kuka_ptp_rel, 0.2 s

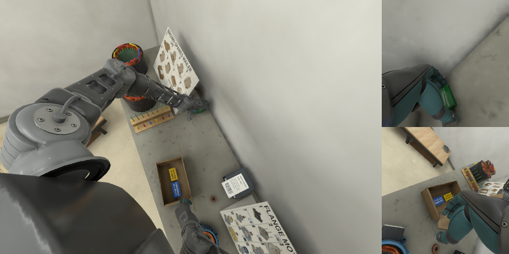R joints 52 31 -124 132 7 -63 22, 138 -29 171, 27 -21 -94, -11 96 -24, 42, tips 15 18 124, 21 75 125, 4 75 125, -12 76 121. L joints 39 49 -91 66 0 -17 74, 506 399 16, 4 18 -98, -97 24 0, 72, tips 15 -3 125, 21 -90 125, 4 -90 125, -12 -91 122. Torso joints 612. Base. Head 55 69. Camera 192 46 930, 21 30 -93, 82 -57 0

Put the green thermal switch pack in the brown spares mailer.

L: GRIP(59.2)
L: SET_thumb({thumb_x -0.1, thumb_y -8.9, thumb_z 0.0})
L: SET_index({index_x -0.2, index_y 9.2, index_z 0.0})
L: SET_middle({middle_x 0.0, middle_y 9.2, middle_z 0.0})
L: SET_ring({ring_x 0.0, ring_y 9.2, ring_z 0.0})
